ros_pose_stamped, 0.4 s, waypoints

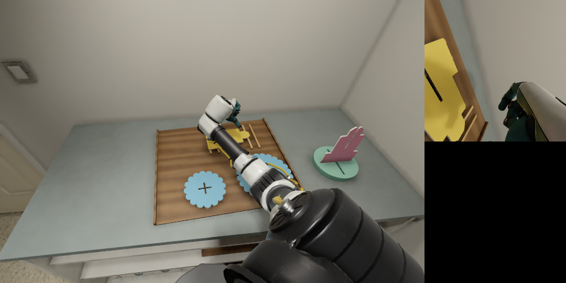R 456 -616 123, -31 -56 -77, 87 -49 1, 32, tips 16 15 108, 16 79 109, 7 43 75, -10 40 66, -21 39 60. Base. Head -45 45. Camera 50 -63 678, 50 -50 -71, -71 -71 0
pose: {position: {x: 0.4557, y: -0.6163, z: 0.1230}, orientation: {x: 0.811, y: 0.474, z: -0.294, w: 0.176}}
gripper: {position: 0.0317}
thumb: {thumb_x: 0.0158, thumb_y: 0.0146, thumb_z: 0.1080}
index: {index_x: 0.0155, index_y: 0.0793, index_z: 0.1088}
middle: {middle_x: 0.0065, middle_y: 0.0433, middle_z: 0.0746}
ring: {ring_x: -0.0099, ring_y: 0.0403, ring_z: 0.0663}
little: {little_x: -0.0214, little_y: 0.0391, little_z: 0.0597}
base: {forward: 0.0000, left: 0.0000, turn_left: 0.000}
head: {pan: -0.784, tilt: 0.785}

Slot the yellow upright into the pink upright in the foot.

pose: {position: {x: 0.4408, y: -0.6540, z: 0.0538}, orientation: {x: 0.837, y: 0.433, z: -0.298, w: 0.153}}
gripper: {position: 0.0308}
thumb: {thumb_x: 0.0156, thumb_y: 0.0150, thumb_z: 0.1079}
index: {index_x: 0.0151, index_y: 0.0793, index_z: 0.1088}
middle: {middle_x: 0.0065, middle_y: 0.0433, middle_z: 0.0742}
ring: {ring_x: -0.0100, ring_y: 0.0404, ring_z: 0.0658}
little: {little_x: -0.0207, little_y: 0.0392, little_z: 0.0592}
head: {pan: -0.782, tilt: 0.786}
